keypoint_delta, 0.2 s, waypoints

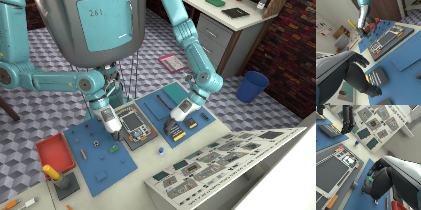R -109 601 331, 1 100 0, 55 -1 -83, 3, tips 17 34 106, 18 61 108, 6 43 73. L 123 589 381, 0 100 -1, 76 0 65, 81, tips 15 1 124, 21 -94 125, 4 -94 125. Base. Camera 641, 7 77 63, 100 -9 0

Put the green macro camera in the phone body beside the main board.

R450499505495499503499499495t500500500i500500500m500500501 L500500500t500500500i500500500m500500500
